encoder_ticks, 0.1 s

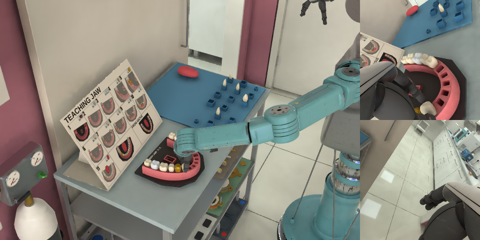R joints 67 74 -28 137 73 -104 61, 400 -330 272, 0 0 -100, 98 -20 0, 96, tips 15 -12 123, 21 106 124, 4 106 125. L joints 95 78 -108 50 140 -65 -82, 443 609 70, -3 1 -100, -77 64 3, 14, tips 15 -25 125, 15 -65 126, 6 -43 67. Torso joints 304. Base. Camera -174 1494 1133, 45 -63 -63, -81 -59 1
2814,2888,1732,3601,2879,866,2741,96,15,-12,123,21,106,124,4,106,125,3123,2933,818,2621,3643,1309,1114,14,15,-25,125,15,-65,126,6,-43,67,304,0,0,2048

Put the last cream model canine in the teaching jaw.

2814,2889,1732,3602,2880,867,2742,96,15,-12,123,21,106,124,4,106,125,3187,2979,836,2714,3562,1309,1204,22,15,-21,125,15,-73,126,6,-44,71,304,0,0,2048
